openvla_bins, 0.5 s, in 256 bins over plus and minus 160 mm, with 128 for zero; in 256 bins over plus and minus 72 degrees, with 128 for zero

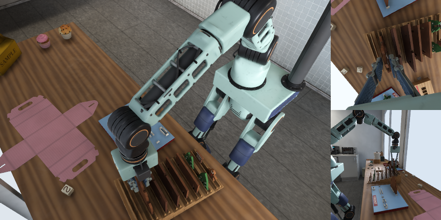R -72 210 710, 0 63 78, 87 -38 31, 21. Base. Camera 1690, 0 -62 -78

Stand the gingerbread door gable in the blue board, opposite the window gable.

128 128 128 128 128 128 12 128 128 128
